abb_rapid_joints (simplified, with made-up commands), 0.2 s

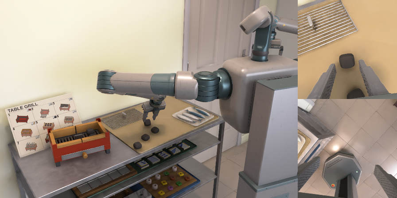R joints 120 67 -90 132 -62 102 -72, 393 -331 370, 0 0 -100, -64 -77 0, 128. L joints 90 59 -120 129 -147 64 93, 571 317 65, 54 3 -84, 6 -100 0, 54. Torso joints 788. Base. Camera -904 812 873, 87 -29 -40, -32 -95 -1
T_ROB_R: MoveAbsJ [120.5,67.0,-90.4,132.0,-62.4,102.3,-72.2], v10, fine, tool0;
T_ROB_R: g_MoveTo 128.0;
T_ROB_L: MoveAbsJ [89.8,59.3,-120.2,128.8,-146.6,63.7,92.5], v10, fine, tool0;
T_ROB_L: g_MoveTo 54.1;
Set_torso [788.5];
Set_base [0.0,0.0,0.0];

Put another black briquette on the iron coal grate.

T_ROB_L: MoveAbsJ [87.1,57.5,-119.7,124.9,-148.0,62.1,93.4], v100, fine, tool0;
